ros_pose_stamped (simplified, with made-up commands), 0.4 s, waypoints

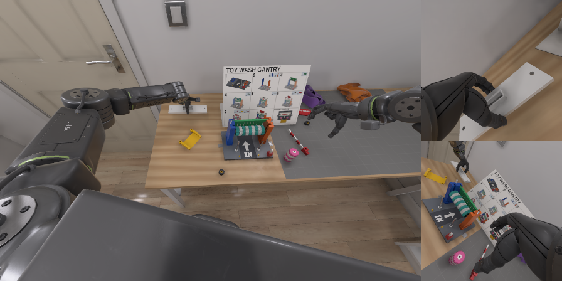R 502 -278 256, 0 0 -100, 82 57 0, 73, tips 12 -3 104, 20 82 106, 6 82 105, -8 34 56, -18 33 50. L 654 267 79, 0 0 -100, -96 -27 0, 51, tips 13 -5 105, 20 -68 106, 6 -69 105, -8 -35 48, -18 -34 44. Base. Head 13 56. Camera 122 20 624, 54 12 -83, 22 -98 0
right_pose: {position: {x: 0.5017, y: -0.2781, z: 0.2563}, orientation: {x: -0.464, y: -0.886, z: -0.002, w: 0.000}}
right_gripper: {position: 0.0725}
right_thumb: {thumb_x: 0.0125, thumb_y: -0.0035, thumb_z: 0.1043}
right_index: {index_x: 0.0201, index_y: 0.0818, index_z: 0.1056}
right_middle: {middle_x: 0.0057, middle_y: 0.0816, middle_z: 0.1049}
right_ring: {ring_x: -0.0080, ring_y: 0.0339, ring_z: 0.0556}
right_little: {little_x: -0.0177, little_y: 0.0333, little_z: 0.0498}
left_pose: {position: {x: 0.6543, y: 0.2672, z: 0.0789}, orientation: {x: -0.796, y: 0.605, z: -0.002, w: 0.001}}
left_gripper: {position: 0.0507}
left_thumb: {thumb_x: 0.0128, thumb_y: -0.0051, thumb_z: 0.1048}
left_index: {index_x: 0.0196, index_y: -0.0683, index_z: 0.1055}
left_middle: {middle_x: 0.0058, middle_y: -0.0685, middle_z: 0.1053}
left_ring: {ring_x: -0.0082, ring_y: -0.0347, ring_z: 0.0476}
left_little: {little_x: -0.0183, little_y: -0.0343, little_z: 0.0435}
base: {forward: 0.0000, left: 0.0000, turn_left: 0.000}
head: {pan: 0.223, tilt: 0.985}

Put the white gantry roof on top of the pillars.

right_pose: {position: {x: 0.5023, y: -0.2806, z: 0.2552}, orientation: {x: -0.464, y: -0.886, z: -0.003, w: 0.001}}
right_gripper: {position: 0.0729}
right_thumb: {thumb_x: 0.0125, thumb_y: -0.0033, thumb_z: 0.1043}
right_index: {index_x: 0.0200, index_y: 0.0818, index_z: 0.1055}
right_middle: {middle_x: 0.0057, middle_y: 0.0818, middle_z: 0.1049}
right_ring: {ring_x: -0.0080, ring_y: 0.0339, ring_z: 0.0557}
right_little: {little_x: -0.0173, little_y: 0.0334, little_z: 0.0492}
left_pose: {position: {x: 0.6551, y: 0.2650, z: 0.0786}, orientation: {x: -0.796, y: 0.605, z: 0.001, w: 0.002}}
left_gripper: {position: 0.0359}
left_thumb: {thumb_x: 0.0139, thumb_y: -0.0267, thumb_z: 0.1027}
left_index: {index_x: 0.0187, index_y: -0.0568, index_z: 0.1043}
left_middle: {middle_x: 0.0055, middle_y: -0.0581, middle_z: 0.1032}
left_ring: {ring_x: -0.0082, ring_y: -0.0348, ring_z: 0.0473}
left_little: {little_x: -0.0180, little_y: -0.0344, little_z: 0.0435}
base: {forward: 0.0131, left: -0.0617, turn_left: 0.084}
